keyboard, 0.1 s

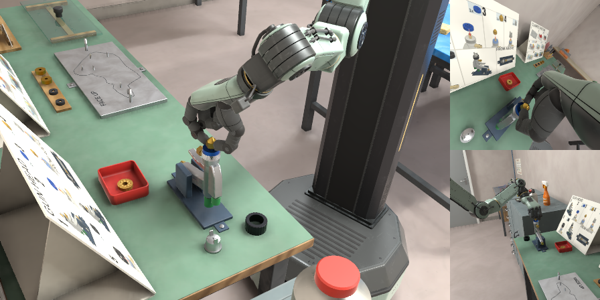R 3 577 790, -1 100 0, -78 0 62, 6, tips 23 37 128, 25 70 130, 8 54 76, -13 52 67. Base. Camera 747, 3 60 80, 100 -5 0

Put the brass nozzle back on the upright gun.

> d1 s1 x2 thumb 0 -5 1 index -1 3 2
